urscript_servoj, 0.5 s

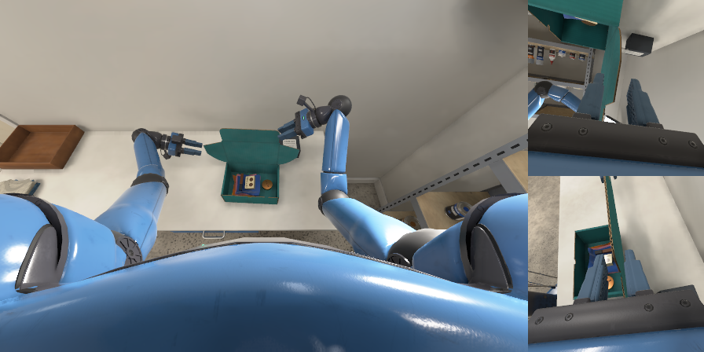R joints 4 26 96 57 -110 116, 567 -73 345, 3 79 -61, 100 -4 -1, 26. L joints 31 40 42 59 -110 -110, 581 304 221, 5 -90 -42, 100 6 0, 34. Torso joints 811. Base. Head 0 63. Camera 94 0 897, 46 0 -89, 0 -100 0
servoj([0.0681, 0.4534, 1.6767, 0.9992, -1.9219, 2.0224]) # right
rq_move(184) # right
servoj([0.5351, 0.6913, 0.7326, 1.0326, -1.9281, -1.9283]) # left
rq_move(163) # left
set_torso([0.811])
set_base([0.000, 0.000, 0.0000])
set_head([-0.0001, 1.0979])

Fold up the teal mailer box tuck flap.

servoj([0.0305, 0.4371, 1.6568, 0.9754, -1.8737, 2.0080]) # right
servoj([0.5347, 0.6909, 0.7337, 1.0327, -1.9281, -1.9275]) # left
set_base([0.000, 0.000, -0.0001])
